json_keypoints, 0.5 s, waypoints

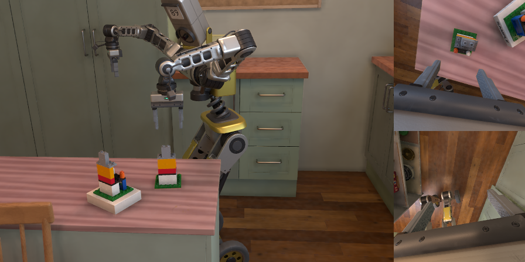R 388 -310 254, 0 0 -100, 0 -100 0, 110. L 308 470 218, 0 0 -100, 96 -29 0, 75. Base. Camera 635 1824 725, -28 -89 -36, -95 31 -3
{"right": {"points": [388.3, -309.6, 373.9, 388.3, -244.6, 253.9, 388.3, -374.6, 253.8]}, "left": {"points": [308.2, 470.2, 337.5, 353.8, 456.6, 217.6, 263.1, 484.2, 217.5]}, "base": [0.0, 0.0, 0.000]}

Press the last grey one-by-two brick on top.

{"right": {"points": [388.5, -309.0, 373.8, 388.6, -244.0, 253.8, 388.5, -374.0, 253.8]}, "left": {"points": [304.3, 465.4, 338.9, 349.5, 451.6, 218.9, 258.8, 479.1, 219.0]}}
